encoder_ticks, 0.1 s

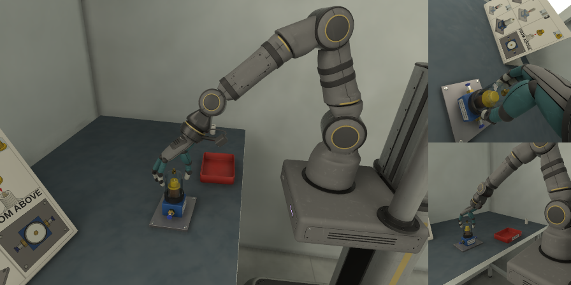R joints 11 14 23 117 21 16 -37, 489 124 961, -1 -1 -100, 88 48 -2, 53, tips 13 6 104, 18 72 105, 3 72 105. Torso joints 560. Base. Camera 362 699 1371, 5 -89 -46, -100 -8 5
2168,2211,2306,3385,2284,2227,1625,53,13,6,104,18,72,105,3,72,105,560,0,0,2048

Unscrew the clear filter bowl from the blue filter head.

1772,2180,1945,3410,1968,2188,2188,54,12,6,104,18,72,105,3,72,105,560,0,0,2048
